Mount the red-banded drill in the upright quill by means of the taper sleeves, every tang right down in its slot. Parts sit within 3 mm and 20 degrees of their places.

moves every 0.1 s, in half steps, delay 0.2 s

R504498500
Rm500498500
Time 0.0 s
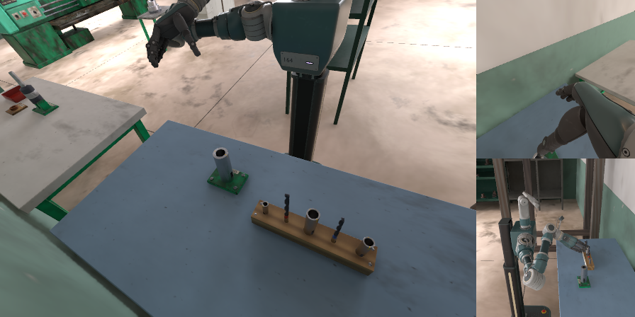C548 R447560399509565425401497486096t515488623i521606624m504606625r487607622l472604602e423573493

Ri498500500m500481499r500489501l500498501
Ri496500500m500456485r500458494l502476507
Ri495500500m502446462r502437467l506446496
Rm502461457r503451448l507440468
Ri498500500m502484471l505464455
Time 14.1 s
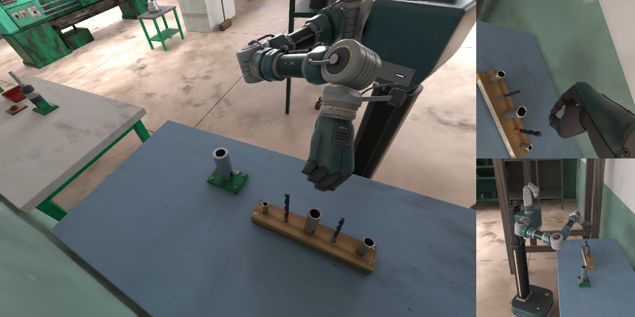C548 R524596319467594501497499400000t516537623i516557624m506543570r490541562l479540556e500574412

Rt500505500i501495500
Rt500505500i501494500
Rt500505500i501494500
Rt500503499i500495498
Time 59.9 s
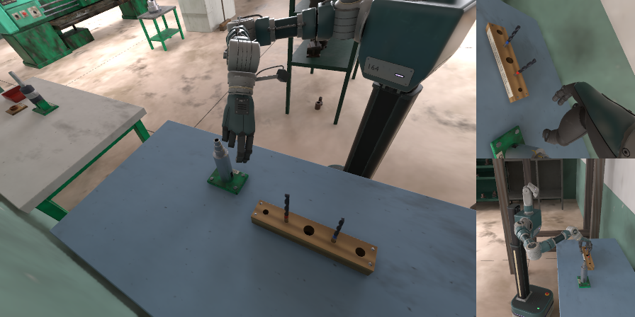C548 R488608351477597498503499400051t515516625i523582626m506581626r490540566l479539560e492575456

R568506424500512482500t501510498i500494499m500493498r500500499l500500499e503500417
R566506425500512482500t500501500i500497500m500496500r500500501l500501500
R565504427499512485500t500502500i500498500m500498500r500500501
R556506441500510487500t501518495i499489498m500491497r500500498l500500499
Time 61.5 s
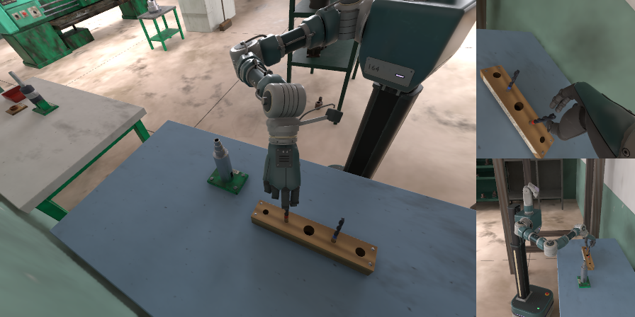C548 R511624323498600501488500401020t515529624i524564625m506564625r490540566l479539559e495583428

R502562499t500504500i500495500m500495500
R502544499t500505500i500495500m500495500
R504524500t500503500i500498500m500499500
R504508500t500505499i499497499m500497499
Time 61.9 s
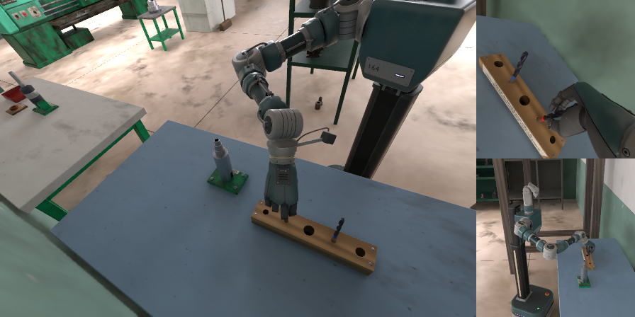C548 R511637323498600500488500401009t515534625i524558626m506558626r490540566l479539559e497590428

Rt500508497i499495498m500496498r500500497l500500498
Rt501510496i499495498m500495497
Rm500495498r500500497l501500497
Rr500500497
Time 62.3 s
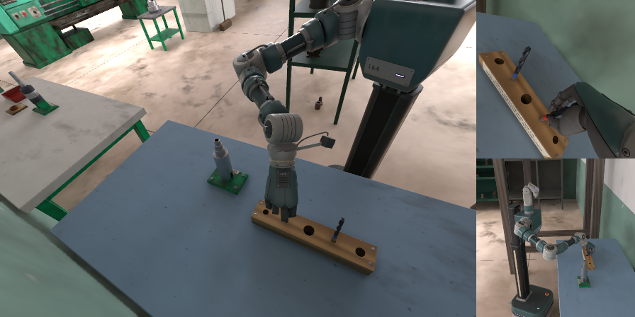C548 R511639323498600500488500401004t516537624i524556625m506556625r490540564l479539558e497590429

R503494501500502500500t500508498r500500497l501500498
R503476501r500500497l500500498
R503452501500504500500
R501426502500508500500i499496499r500501497l500500498
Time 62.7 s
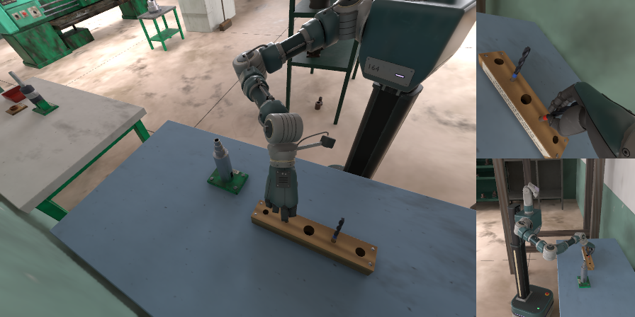C548 R511637324498600500487500401004t516537624i524556625m506556625r490540560l479539555e497590429

R498410505500510500500
R485406520500516500500r500501498l500501498
R470416536500524500500e487452528
R459426548500530500500
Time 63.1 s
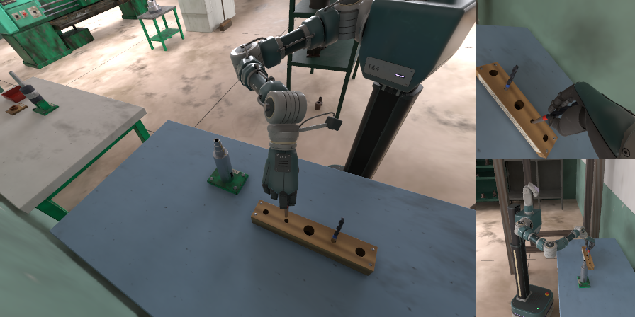C548 R510619325499600500479500402004t516538624i524556625m506556625r490541558l479540553e495582429

R450434554500532500500r499501499l500501499
R447438556500534500500
R448438558500534500500
R449438557501534502500r500502499
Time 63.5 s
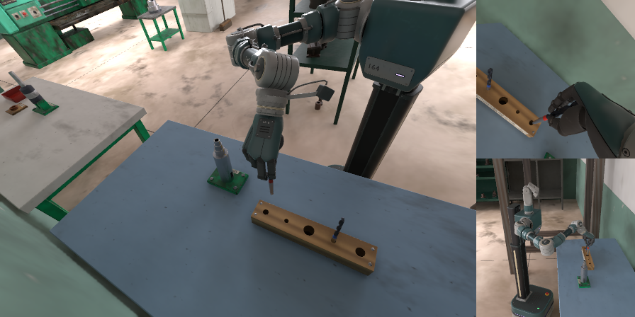C548 R499605337499600500457499410004t515537624i523556625m506556625r490542557l478541551e492574439

R449440557501534502500
R448438558498534501500e499464540
R446442559500534500500
R445448561500536500500
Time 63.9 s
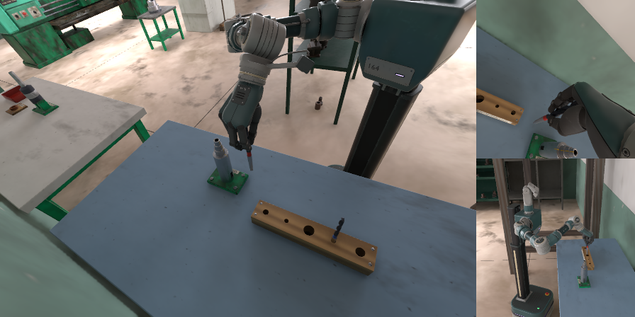C548 R487592349498600499435498424004t515538624i523556625m506556625r490543556l478541551e492567448

R443456562500536500500
R441470563500534500500
R441484563500534500500
R450494554501528502500
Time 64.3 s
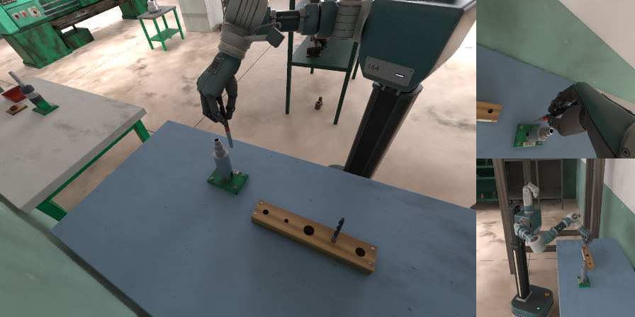C548 R474583363499600499418498443004t515538624i523556625m506556625r490543556l478541551e492563456

R465500538501520502500
R484502518501510502500
R496500506500504500500
hold
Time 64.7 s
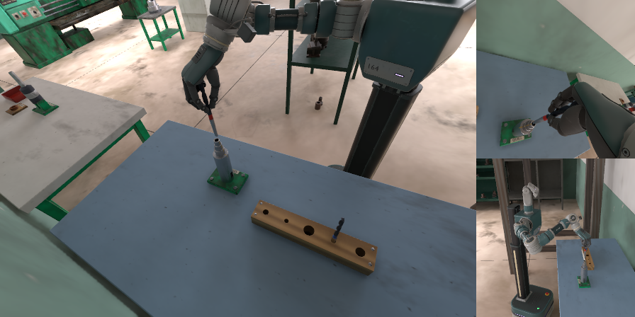C548 R465583372498600499410498457004t515538624i523556625m506556625r490543556l478541551e493563461

hold
R504502498
R504504498
R504508500499498503500
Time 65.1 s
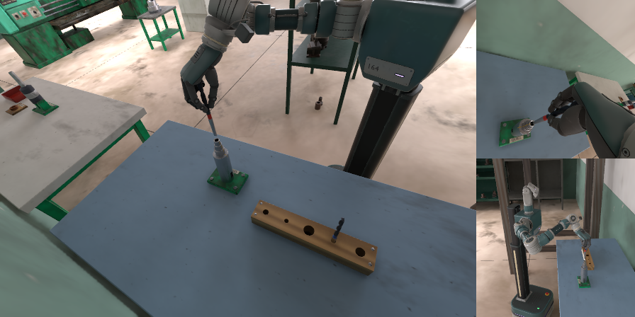C548 R465583372498600499410498457004t515538624i523556625m506556625r490543556l478541551e493564461

R504510500
R504508500
R504504498
R504502498
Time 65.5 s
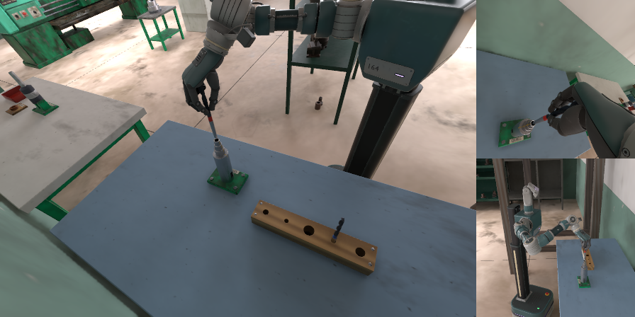C548 R465585372497600498410497457004t515538624i523556625m506556625r490543556l478541551e493565462

hold
R503498501
hold
hold
hold
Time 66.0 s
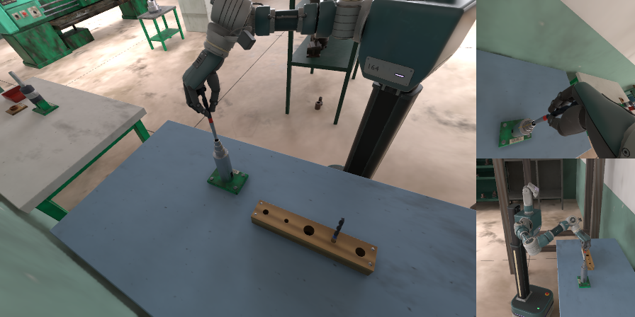C548 R465586372497600498410497457004t515538624i523556625m506556625r490543556l478541551e493565462

R504504500501498502500e501500506
R503512501e502498508
R503516501500498500500e501506506
R502514499e500510504
R504516498e501506506
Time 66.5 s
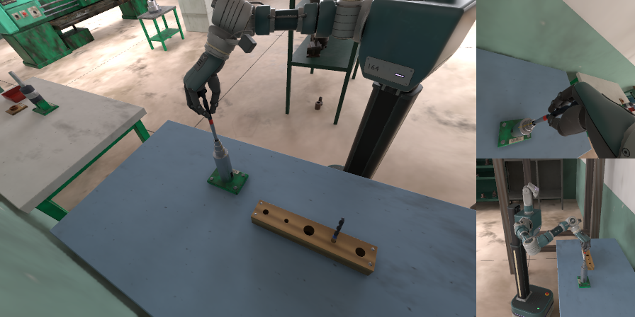C548 R465588372497600499410497456004t515538624i523556625m506556625r490543556l478541551e493565464

R504520500e501510506
R503516501
R502512499
hold
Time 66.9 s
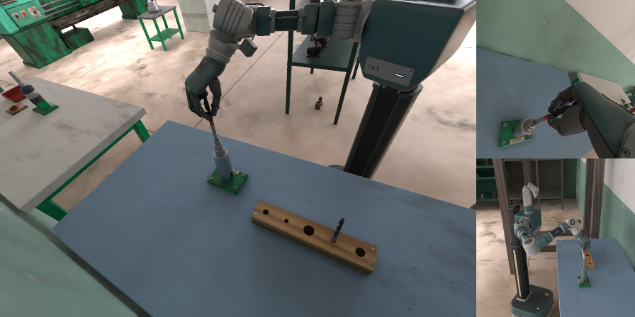C548 R466589372497600498411496455003t516537624i523555625m506555625r490543556l478541551e493566464

hold
R502524499
R502540499
R502550499
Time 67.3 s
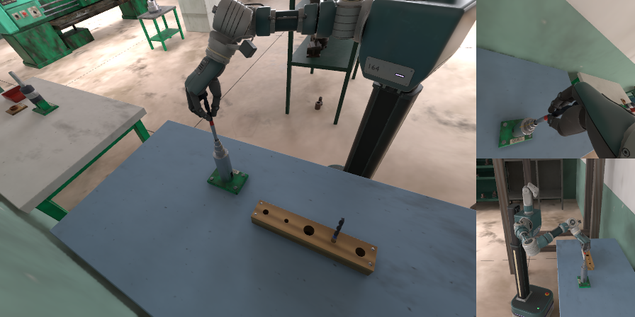C548 R465591372497600498411496455003t515537624i523555625m506555624r490543556l478541551e493567464

R502558499i500499500
R502562499
R502558499
R503552501
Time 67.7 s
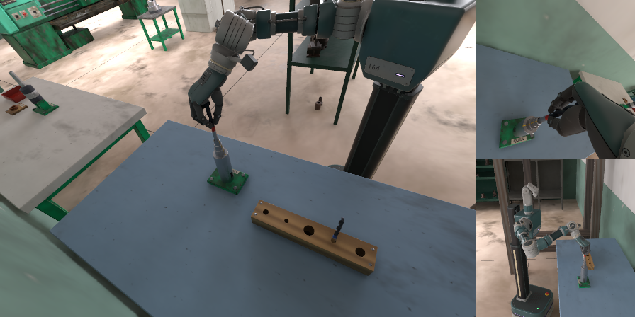C548 R465599372497600498411496455004t515536624i523554625m506555624r490543556l478541551e493570465

R503546501
R503542501
R503538501
R503532501
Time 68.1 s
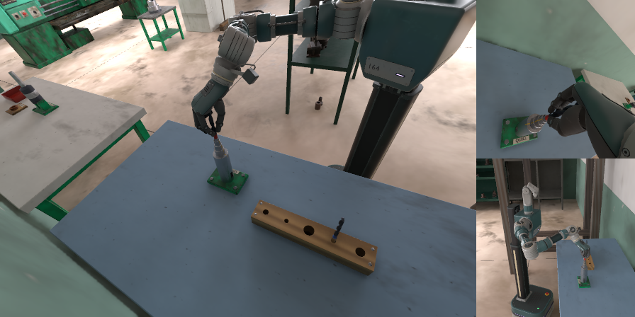C548 R465605372496600498411496455004t515536624i523554625m506555624r490543556l478541551e493573466

R503526501t501510497i499497499
R503518501
R503506501e501494506
R500498500
R499494498
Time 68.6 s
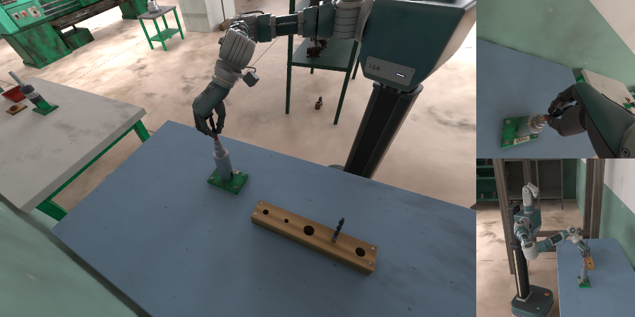C548 R465605372497600498411496455004t516536624i523554625m506555624r490543556l478541551e493573466

R502494499
R502494499
Rt500510497i500498499
Rt500509497m500498499
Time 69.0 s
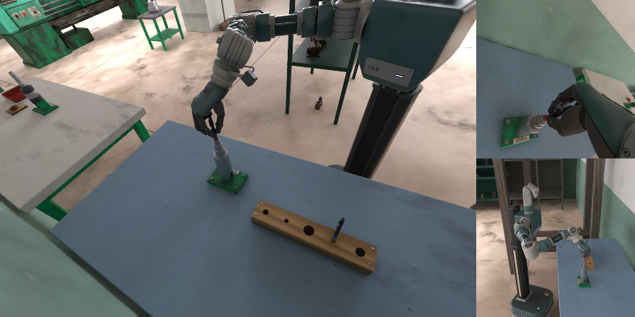C548 R465605372497600499411497455004t516535625i523554625m506555625r490543556l478541551e493572466

Rt500507498i500499499
Rt500502499i499500500m500499500
Rt500499500i500501500m500501500
R503496501t500499500i500502501
Rt500499500i500502500m500502500
Rt500498500i500503500m500503500
Rt500495500i500506500m500506500r500499501l500499501
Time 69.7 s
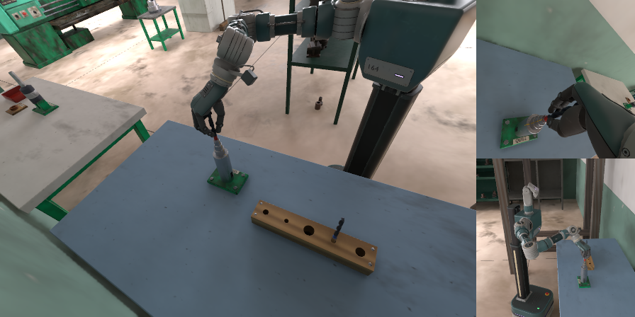C548 R465604372497600499411497455008t516533625i523556625m506556625r490543556l478541551e493572466

Rt500491499i500512500m500511500r500499502l500499504
Rt500487500i500516501m500516501r500498506l500499503
Rt499488500i500514501m500514501r500499504l501499506
Rr500499506l501499504
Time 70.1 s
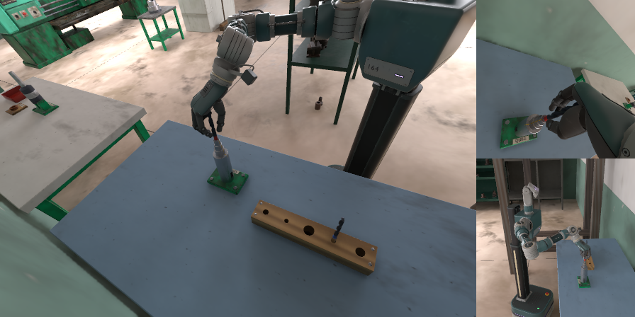C548 R465604372497600499411497455024t516526624i523565625m506565625r490542558l478540554e493572466

Rt500497500r500499505l501499504
Rr500499503
Rr500500502
R504496498
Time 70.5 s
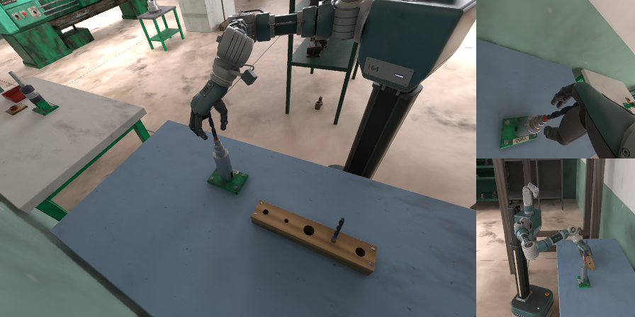C548 R465604372497600499411497455045t515517625i523576626m506577626r490540565l479539559e493572466

R504484498
R504466500
R504442500
R504424498
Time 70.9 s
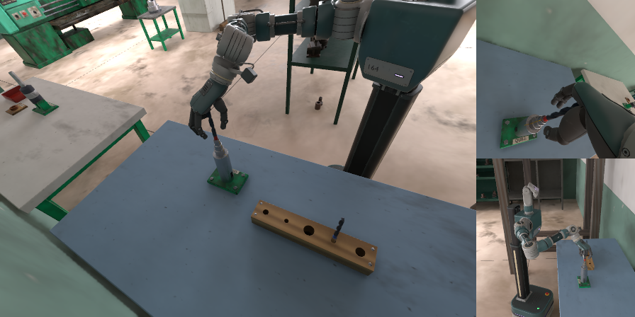C548 R465601372497600499411497455045t515517625i523576626m506577626r490540566l479539560e493571465

R504414498
R504412500
R504422500e500464487
R503438501e501468488
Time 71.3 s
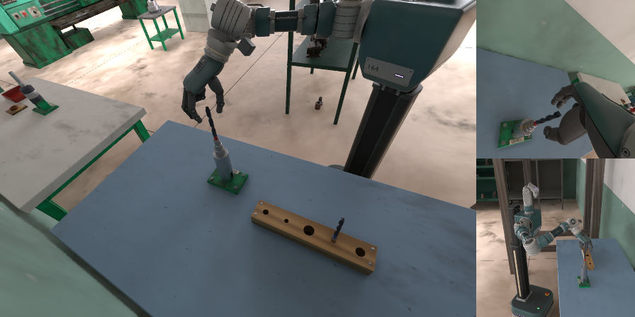C548 R465584372497600498411497455045t515517625i523576626m506577626r490540566l479539560e493564462

R504464498
hold
hold
R503500501
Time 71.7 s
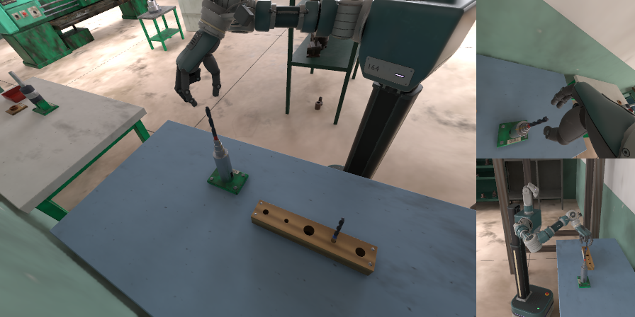C548 R465575371497600499411497455045t515517625i523576626m506577626r490540566l479539560e493560460

hold
hold
R520492506
R540486514
R559478521
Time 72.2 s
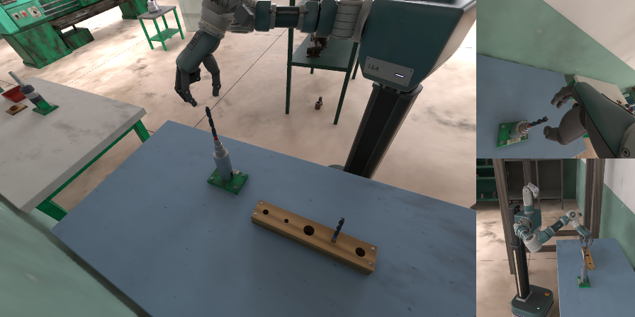C548 R466575372497600499411497455045t515517625i523576626m506577626r490540566l479539560e493560461

R567474524
R561476522
R547484515
R526492508
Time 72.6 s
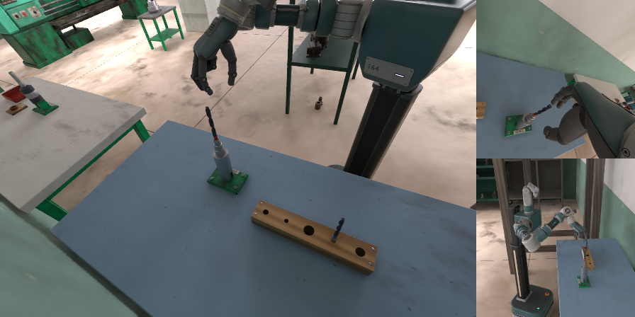C548 R479570377497600498411496455045t515517625i523576626m506577626r490540566l479539560e494558464

R510496502
hold
hold
R504500498501500502500
hold
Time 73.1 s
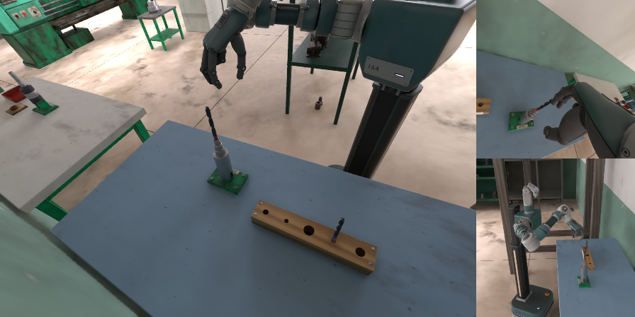C548 R481569378497600498411497455045t515517625i523576626m506577626r490540566l479539560e494557464

hold
R503498501
hold
hold
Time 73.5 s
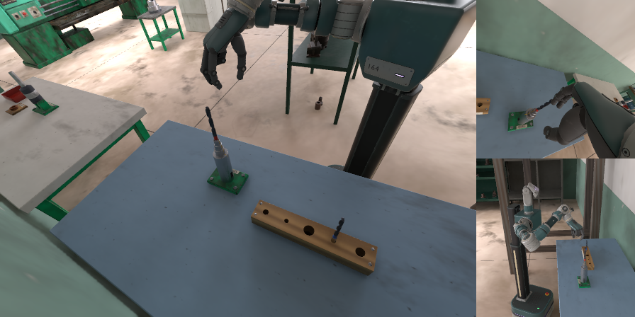C548 R481569378496600499411496455045t515517625i523576626m506577626r490540566l479539560e494557464

hold
hold
hold
hold
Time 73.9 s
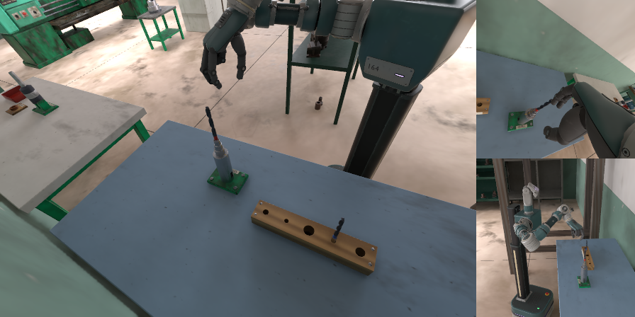C548 R481569378496600499411496455045t515517625i523576626m506577626r490540566l479539560e494557464

hold
hold
hold
hold
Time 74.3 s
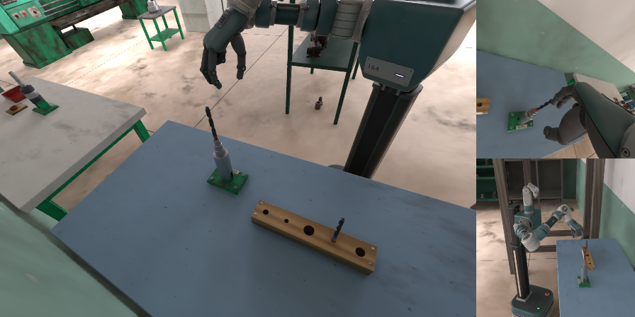C548 R481569378497600499411496455045t515517625i523576626m506577626r490540566l479539560e494557464

done
